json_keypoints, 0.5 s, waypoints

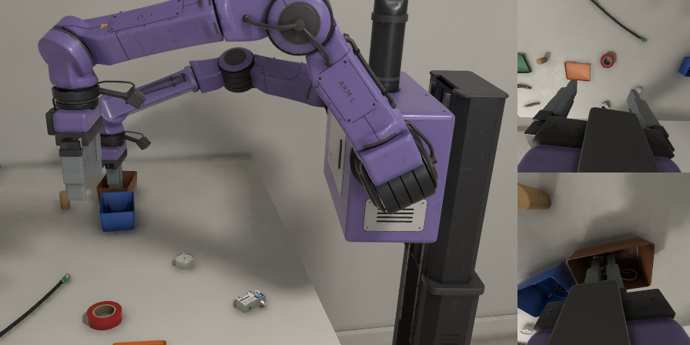R 647 -321 31, 0 0 -100, -6 -100 0, 16. L 566 218 282, 0 0 -100, 0 -100 0, 94. Base. Camera 309 1093 652, -2 -93 -38, -100 2 2
{"right": {"points": [647.3, -321.0, 150.9, 647.8, -303.5, 30.9, 645.6, -339.0, 31.0]}, "left": {"points": [566.3, 218.2, 402.2, 566.2, 161.2, 282.2, 566.2, 275.2, 282.2]}, "base": [0.0, 0.0, 0.000]}

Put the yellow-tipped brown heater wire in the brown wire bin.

{"right": {"points": [647.1, -320.9, 217.3, 647.7, -300.8, 97.2, 645.3, -341.5, 97.3]}, "left": {"points": [566.2, 218.3, 402.3, 566.1, 161.3, 282.3, 566.2, 275.3, 282.3]}, "base": [0.0, 0.1, 0.000]}
